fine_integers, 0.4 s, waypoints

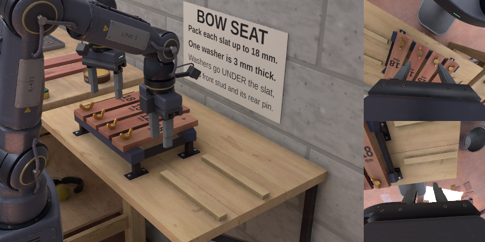R 387 -251 172, 0 0 -100, 0 -100 0, 45. L 383 18 195, 0 -1 -100, -44 90 -1, 70. Base. Camera -152 -1135 735, 50 74 -45, 83 -56 -1
38682,-25089,17231,31413,-10,1,4462,38275,1786,19459,-7042,30580,-105,6992,0,0,0

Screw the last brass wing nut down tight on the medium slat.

38671,-25065,17251,31412,-10,8,4462,38274,5895,21505,-14101,28075,37,6992,4,6,-1
